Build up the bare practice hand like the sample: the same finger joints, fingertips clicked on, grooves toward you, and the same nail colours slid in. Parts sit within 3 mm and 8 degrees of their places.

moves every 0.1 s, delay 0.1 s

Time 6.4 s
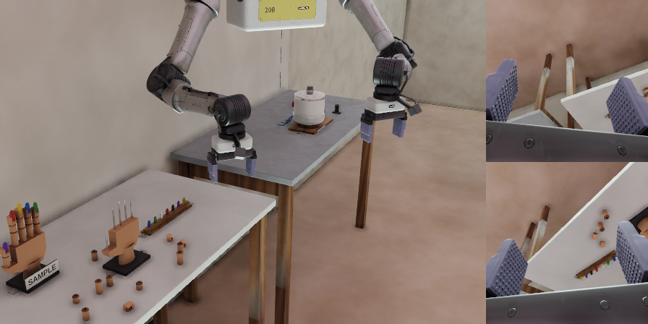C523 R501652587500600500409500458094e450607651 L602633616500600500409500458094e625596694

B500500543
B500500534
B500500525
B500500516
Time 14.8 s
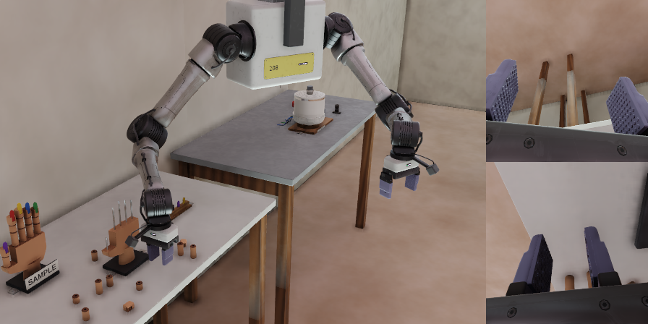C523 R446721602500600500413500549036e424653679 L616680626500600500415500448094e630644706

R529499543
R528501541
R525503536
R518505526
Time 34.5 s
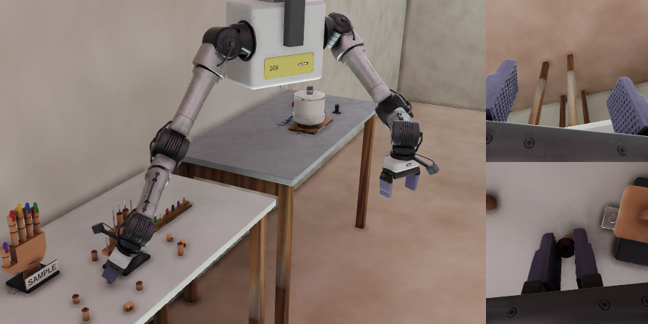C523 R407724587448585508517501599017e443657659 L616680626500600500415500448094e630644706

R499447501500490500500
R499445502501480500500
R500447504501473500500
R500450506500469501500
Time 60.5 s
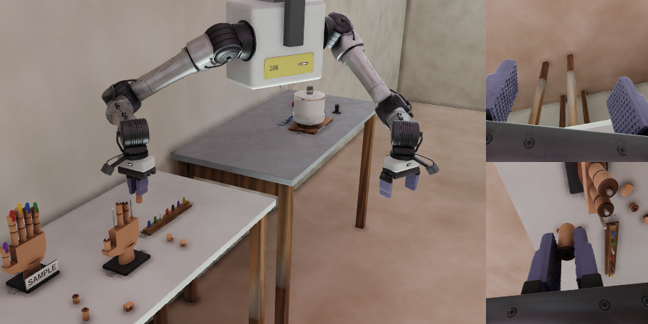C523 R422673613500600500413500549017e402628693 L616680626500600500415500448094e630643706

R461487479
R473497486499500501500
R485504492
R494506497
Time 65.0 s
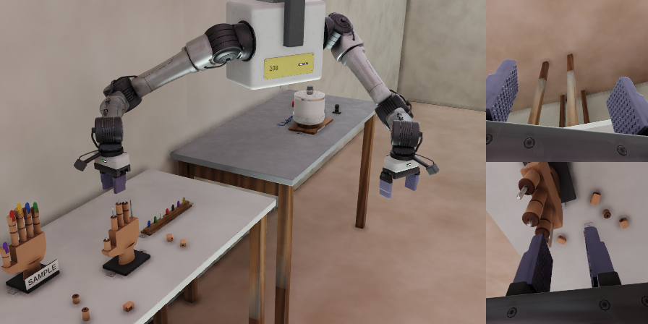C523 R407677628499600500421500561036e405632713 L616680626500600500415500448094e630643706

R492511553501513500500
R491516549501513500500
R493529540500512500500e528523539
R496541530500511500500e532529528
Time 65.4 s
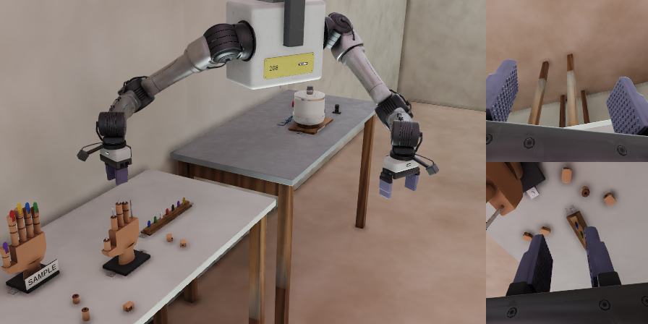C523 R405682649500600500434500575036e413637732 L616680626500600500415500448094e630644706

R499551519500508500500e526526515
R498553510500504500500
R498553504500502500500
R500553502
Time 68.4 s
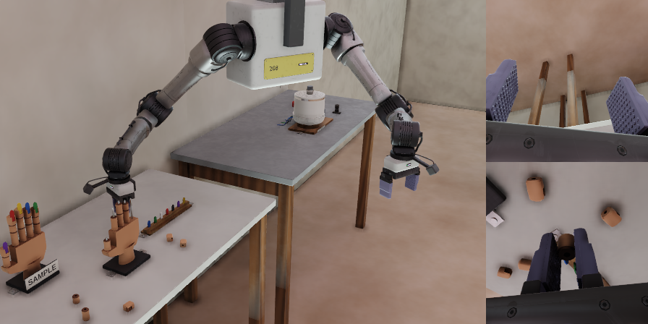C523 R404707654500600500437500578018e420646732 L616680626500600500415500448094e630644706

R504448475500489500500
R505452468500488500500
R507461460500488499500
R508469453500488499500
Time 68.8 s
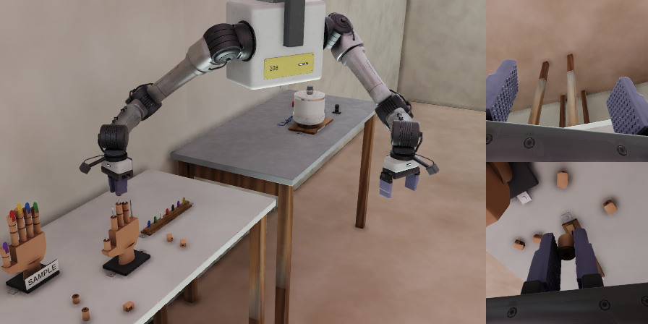C523 R405688645499600500427499568018e413641726 L616680626500600500415500448094e630644706

R509479448500489500500
R509485446499489500500
R509490447499491500500
R508493451500493500500
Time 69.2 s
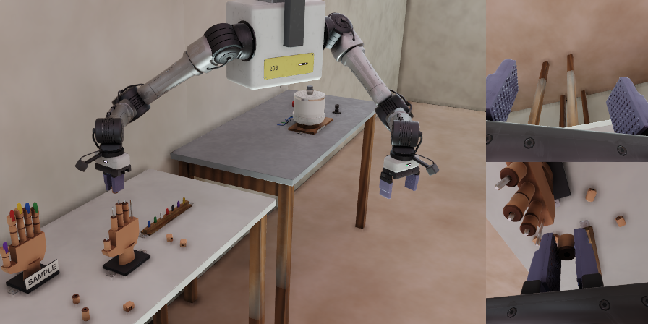C523 R407678624500600500417500555018e407637706 L616680626500600500415500448094e630644706

R506497464500495500500
R503501478
R501504491
hold
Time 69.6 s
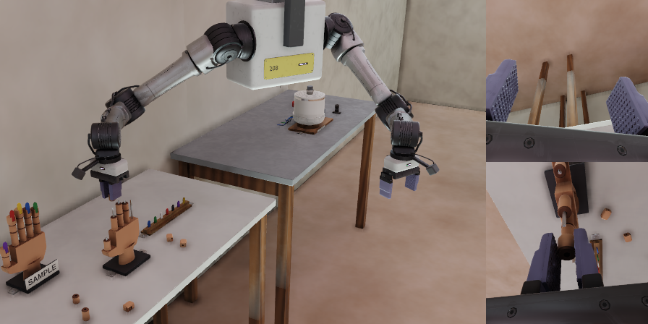C523 R409677608500600500413500549018e406635689 L616680626500600500415500448094e630644706

hold
hold
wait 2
R501504500
R500509500500500501500
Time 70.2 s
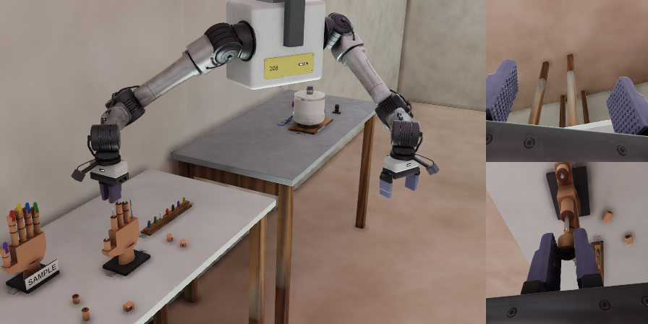C523 R409677607500600500413500549018e406635689 L616680626500600500415500448094e630644706

R500511501
R500510501
R500509500
R500509500
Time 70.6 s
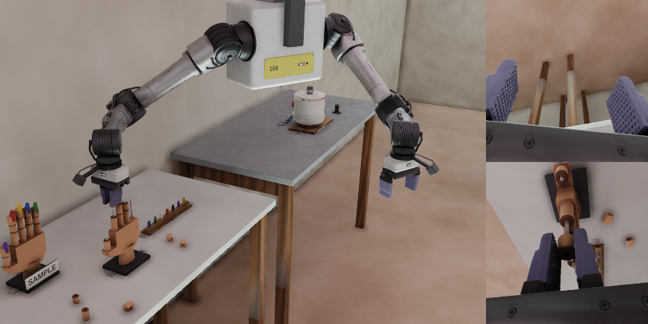C523 R409681608499600500413499549018e407636689 L616680626500600500415500448094e630644706

R500505500
hold
hold
R500506500
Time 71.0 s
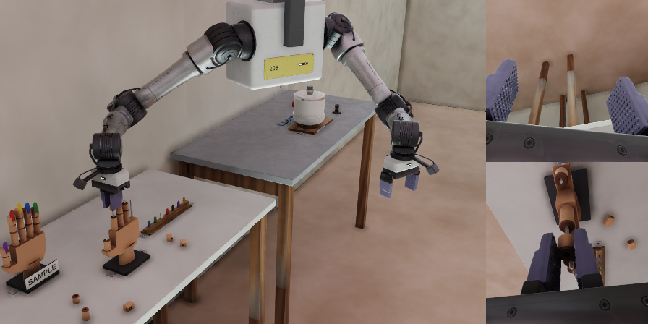C523 R409683608499600500413499549018e407636689 L616680626500600500415500448094e630644706

R500513500
R500515500
R500511500500500500518
R500506500
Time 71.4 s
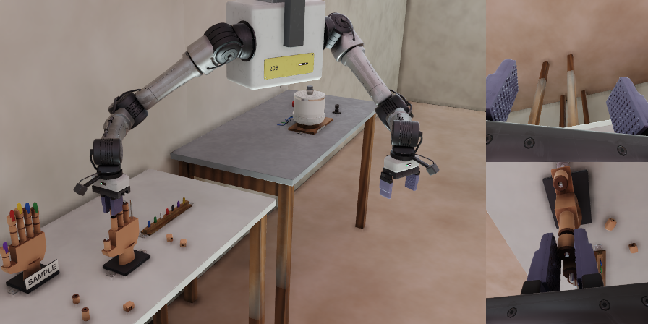C523 R409688608499600500413499549018e408638689 L616680626500600500415500448094e630644706

hold
hold
hold
hold
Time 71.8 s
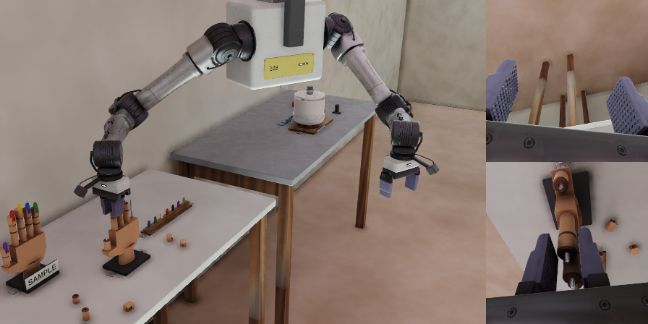C523 R409689608499600500413499549034e409638689 L616680626500600500415500448094e630644706

hold
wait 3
R500494500
R500486500
R500476499e494490500
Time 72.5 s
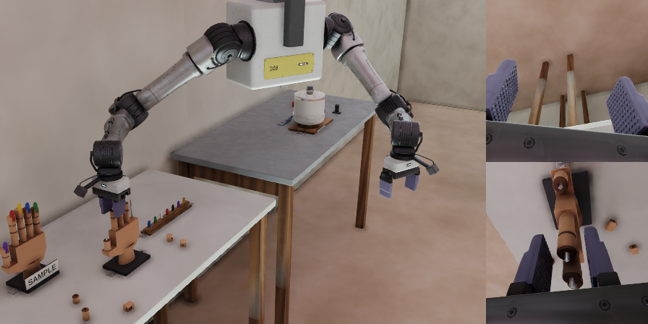C523 R409687608499600500413499549036e408637689 L616680626500600500415500448094e630644706

R500469499e493488499
R500472500e494490499
R500481500
R500491500
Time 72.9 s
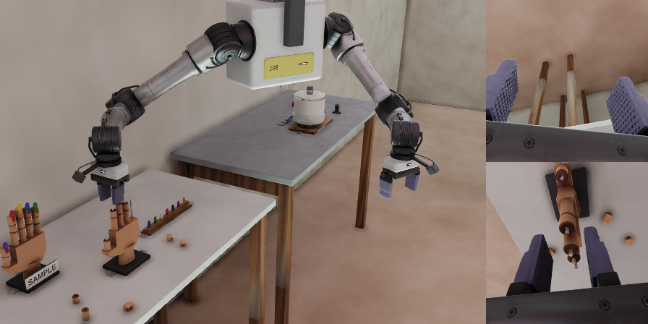C523 R409676608499600500413499549036e406634689 L616680626500600500415500448094e630644706

R500497500
hold
hold
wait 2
B500500508
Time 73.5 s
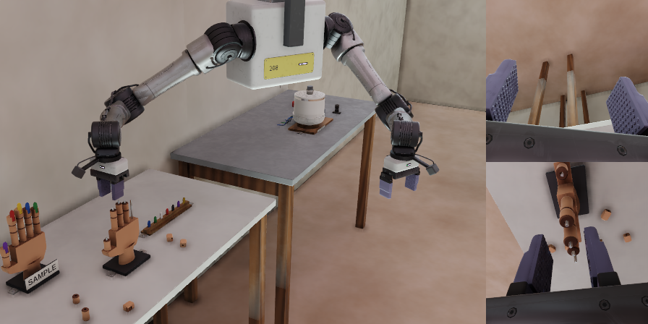C523 R409675608499600500413499549036e406633689 L616680626500600500415500448094e630644706

B500500522
B500500538
B500500552
B500500563
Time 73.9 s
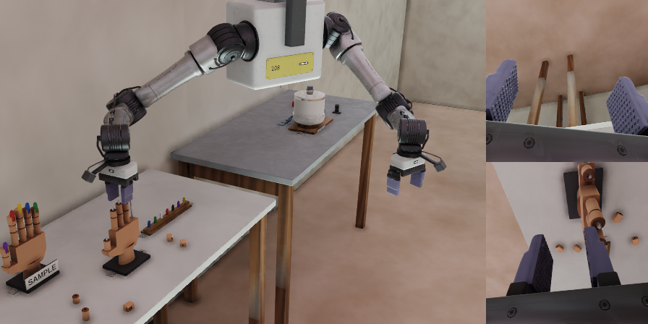C523 R422675597499600500408499540036e411633678 L627680634500600500420500440094e633644715

B500500571
B500500575
B500500574
B500500570
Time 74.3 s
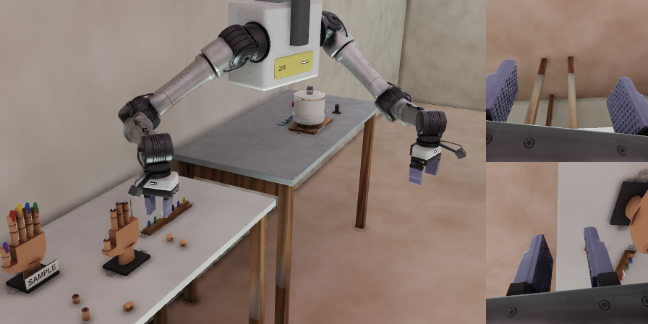C523 R455675577499600500402499520036e427633654 L647680657500600500435500424094e636644738

B500500562
B500500551
B500500537
B500500521
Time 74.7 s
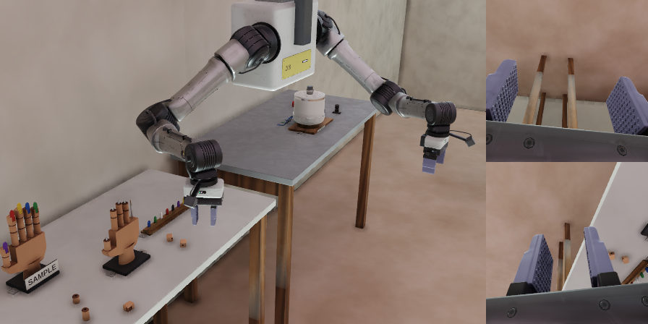C523 R479675568499600500400499506036e439633642 L658680675500600500446500416094e635644751

hold
hold
hold
hold
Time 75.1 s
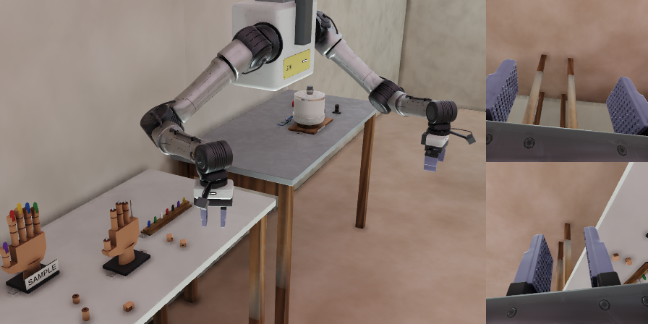C523 R483675567499600499400499504036e443633638 L659680678500600500448500415094e635644755

hold
R500502500 L500502500
R500507500e500507500 L500507500e500507500
R500514500e500515500 L500515500e500515500
R500522500e500521500 L500522500e500522500
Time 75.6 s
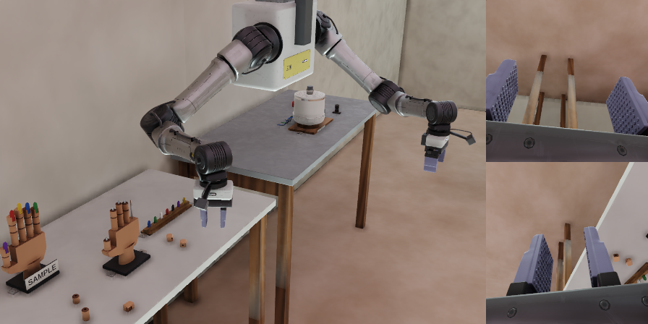C523 R483677567499600499400499504036e443636639 L659682678500600500448500415094e635646755

R500527500e501524500 L500527500e499524500
R500527500e501524501 L500526500e499524500
R500524500e500523501 L499524500e499523500
R500522500e500521500 L500521500e500522500
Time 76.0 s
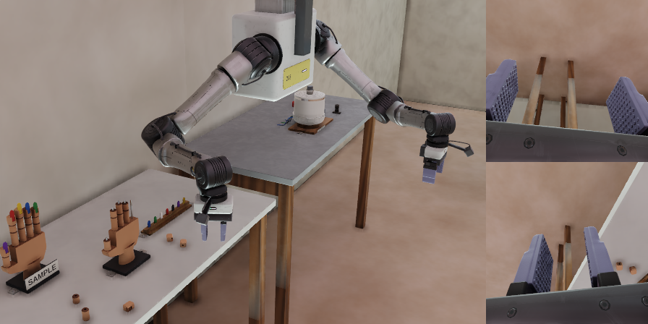C523 R483687567499600500400499504036e443646639 L659693678500600500448500415094e634656755

R500521500e500521500 L500521500e500522500
R500521500e500521500 L500521500e500521501
R500519500e500521500 L500520500e501521501
R500515500e499520499 L500516500e502520501
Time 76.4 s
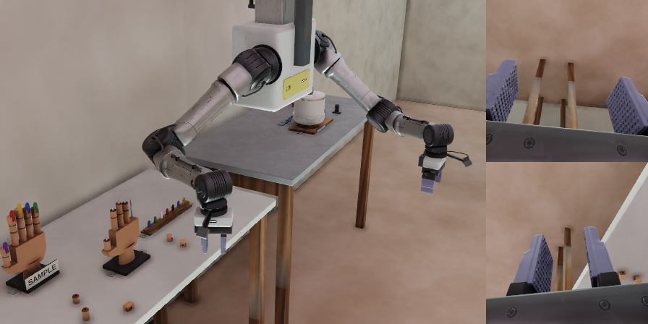C523 R483697567499600499400499504036e443655639 L659702678500600500448500415094e634665755

R500507500e499512499 Le502512500
hold
hold
R500501500
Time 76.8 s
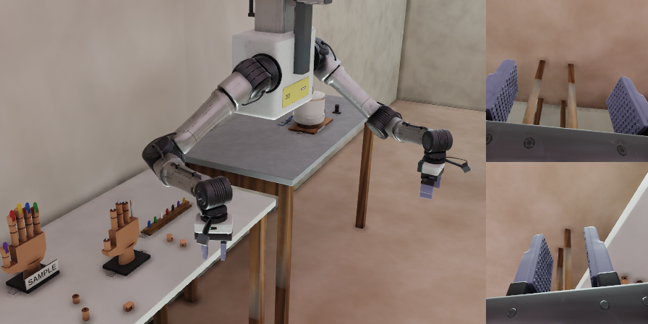C523 R483699567499600499400499504036e443658638 L659704678500600500448500415094e635668755

hold
R499501500
R495502498499501500500
R487504496498503500500
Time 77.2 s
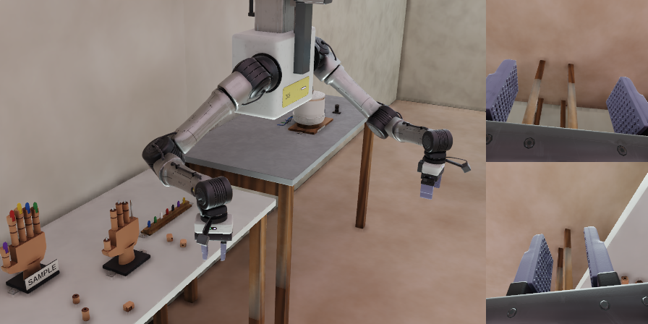C523 R483699567499600499400499504036e443658639 L659705678500600500448500415094e635668755

R474508493496507500500
R463511490494510500500
R454514487492514501500
R449515485490516502500
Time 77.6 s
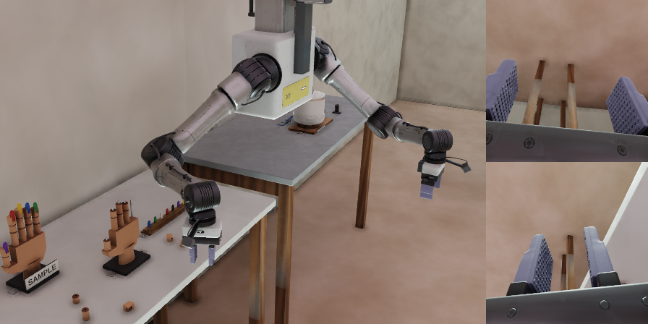C523 R471703565499600493401500515036e440660644 L659705678500600500448500415094e635668755

R446515484489518503500
R445515484488520503500
R445515484487521504500
R446515484487521505500
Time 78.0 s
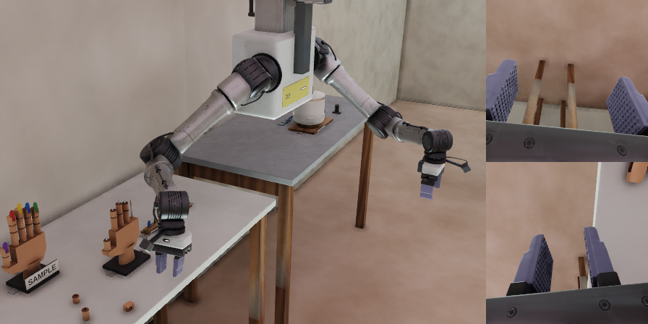C523 R448709559490597479409499541036e439663650 L659705678500600500448500415094e635668755

R446515485488521506500
R445514485489521507500
R445514485490520508500
R446514485491518508500
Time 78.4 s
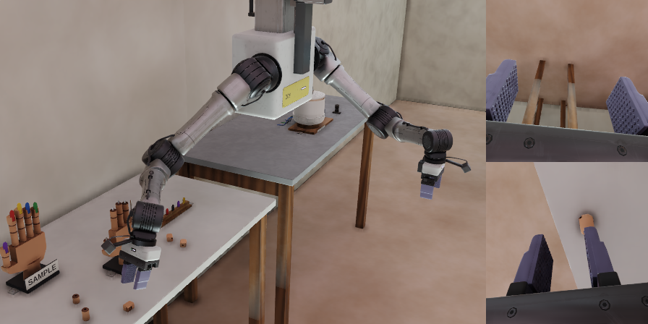C523 R425715555473592470425500566036e441665649 L659705678500600500448500415094e635668755

R449513486492515507500
R454512487494513506500
R466508491496508504500
R479505494498504502500
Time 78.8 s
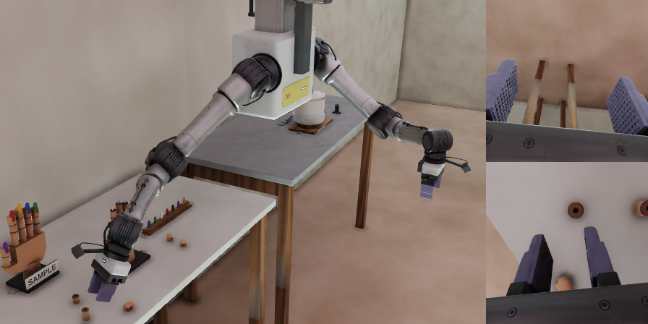C523 R404721551459586469440500580036e445663641 L659705678500600500448500415094e635668755

R490502497499502501500
R497501498
hold
hold
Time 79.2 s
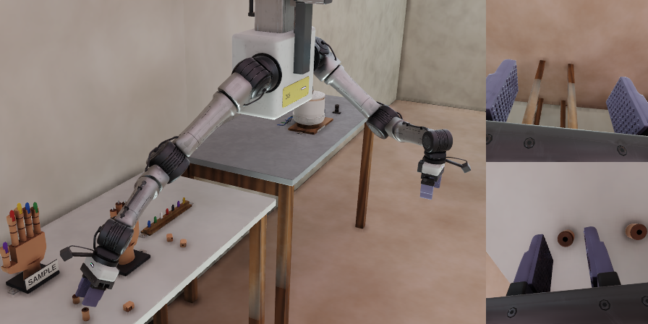C523 R400722550457585469442500581036e446662639 L659705678500600500448500415094e635668755

R499504498
R499510496
R500516496
R501519498500499500464
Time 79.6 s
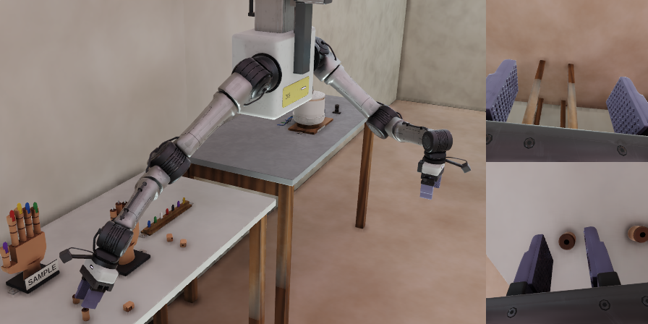C523 R400724549457585469442500581036e448662636 L659705678500600500448500415094e635668755

R500516500
R500511500
R500505500
hold
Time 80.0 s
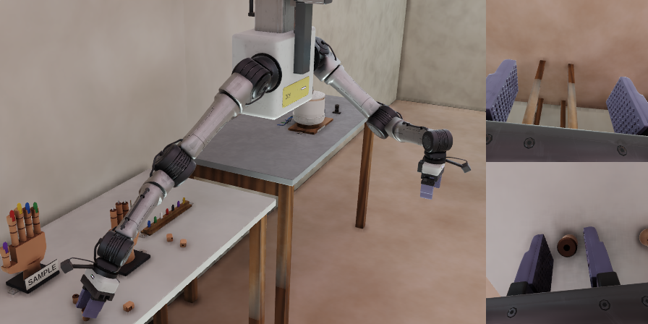C523 R400730549457585469441500581026e451662633 L659705678500600500448500415094e635668755

hold
hold
hold
hold
R500493500
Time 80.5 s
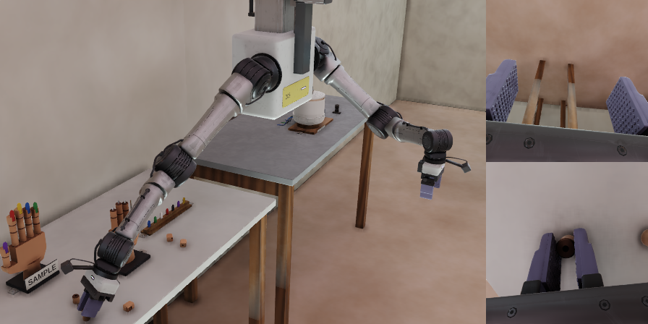C523 R400730549457585469441500581018e451662633 L659705678500600500448500415094e635668755

R500485500
R500471503
R500459507500498500500e471493526
R501452513500496500500e467490532
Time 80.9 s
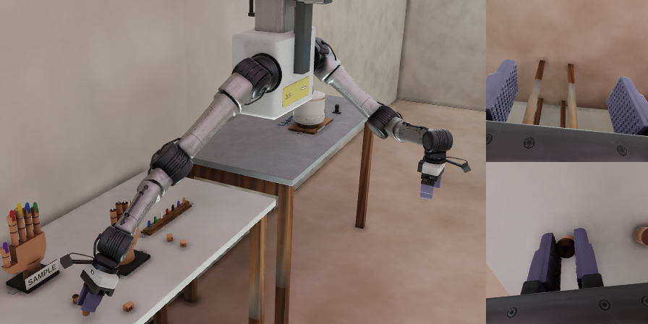C523 R400722549457585469441500581018e444661640 L659705678500600500448500415094e635668755

R503451519500495500500e468491536
R505454527500494500500
R506458533500494500500
R507463539500493500500e481501545
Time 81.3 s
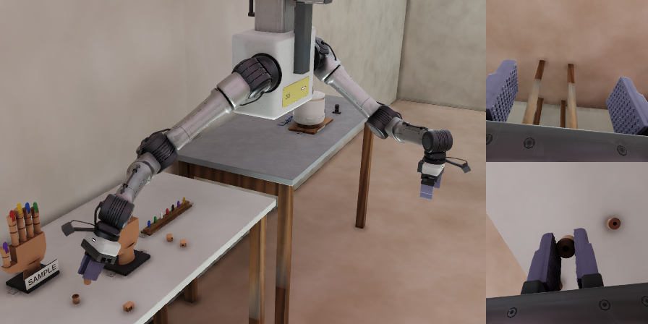C523 R402702558459585465435500576018e433658657 L659705678500600500448500415094e635668755

R507467542500492500500e490509545
R508471545500492500500e498518545
R508473547500492500500e498514545
R509475547500492500500e501512543
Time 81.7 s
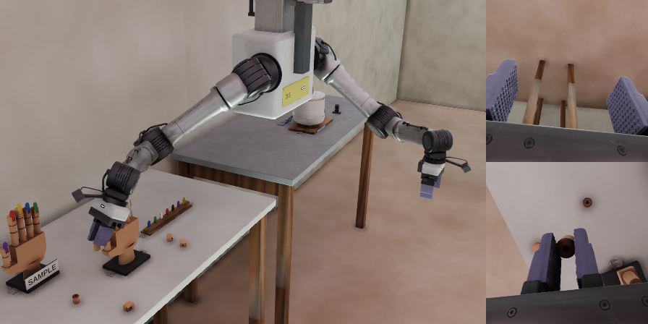C523 R407689576463584461427500568018e431663677 L659705678500600500448500415094e635668755

R508474547501492500500e503510542
R509475547501492499500e504508541
R508475547500492499500e508511538
R508476548500492500500e508508539
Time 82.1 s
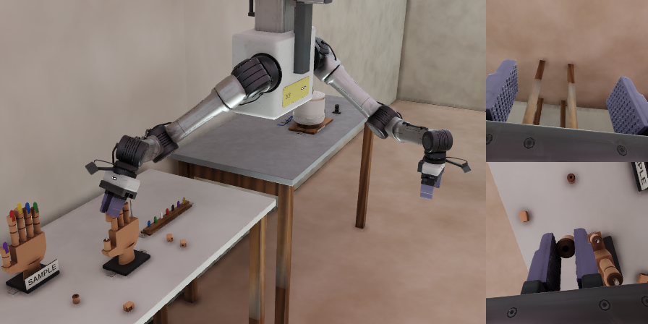C523 R411678595468585457420500560018e434667693 L659705678500600500448500415094e635668755

R509479548500493500500
R509485549500494500500
R508493548500494499500
R507509539
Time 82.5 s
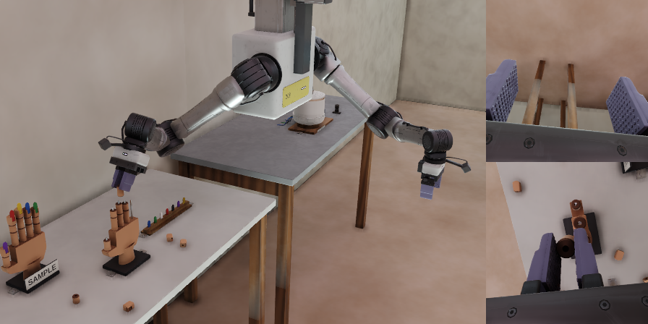C523 R416670615472584454415499552018e438667711 L659705678500600500448500415094e635668755

R505522527500497500500
R503525514
R501519506
R499510501
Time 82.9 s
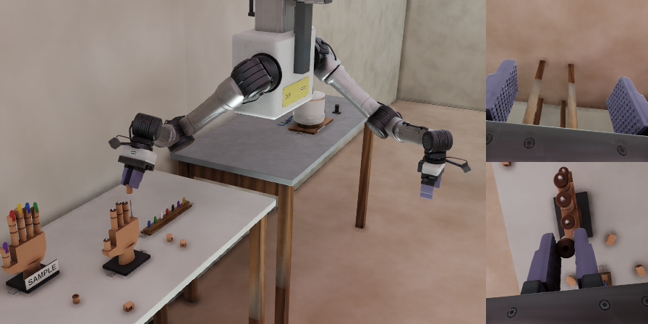C523 R419676624473584453413500549018e444669720 L659705678500600500448500415094e635668755

hold
hold
hold
R501503500501500499500
R501506499
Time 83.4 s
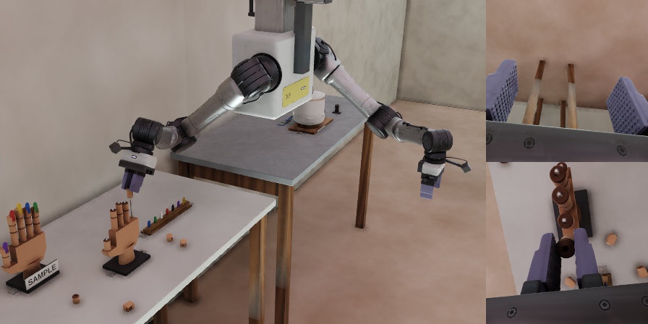C523 R418679625474584453413500549018e445670721 L659705678500600500448500415094e635668755

R500508499
R500508500
R500507501
R500506500
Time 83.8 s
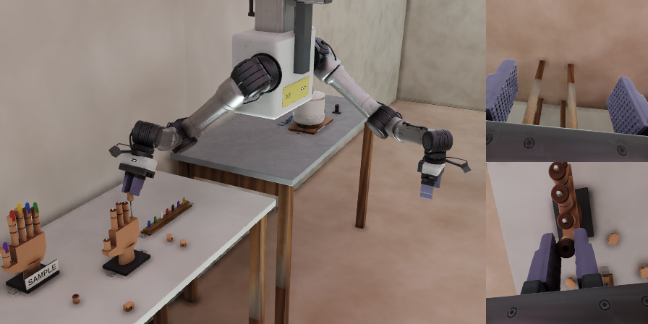C523 R418682624474585454413500549018e446671721 L659705678500600500448500415094e635668755

R500504500
hold
hold
hold
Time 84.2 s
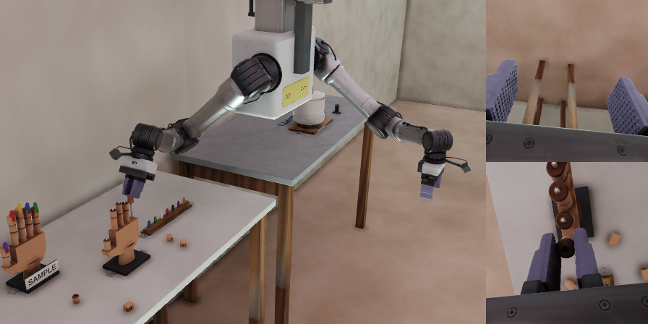C523 R418683624474585454413500549018e447672721 L659705678500600500448500415094e635668755

R500504500
R500510500
R500518500
R500523500
R500524500
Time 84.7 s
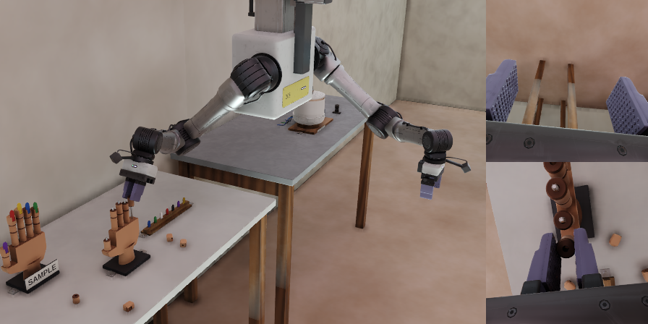C523 R418689624474585454413500549018e450674722 L659705678500600500448500415094e635668755

R500520500
R500515500
R500509500500500500518
hold
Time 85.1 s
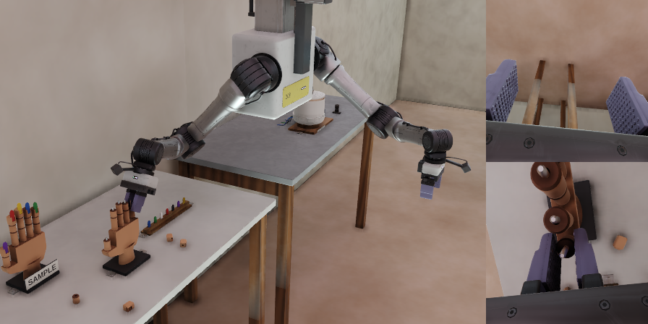C523 R419696624474585454413500549018e453676722 L659705678500600500448500415094e635668755

R500501500
hold
hold
hold
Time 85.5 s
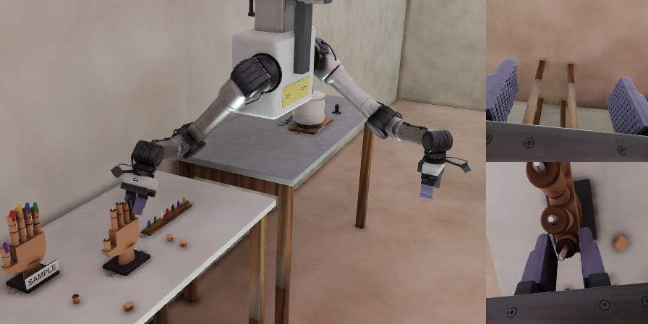C523 R419697624474585454413500549034e453676722 L659705678500600500448500415094e635668755

hold
hold
R500493500
R499484499500501500500
R497471496500502500500e488494490
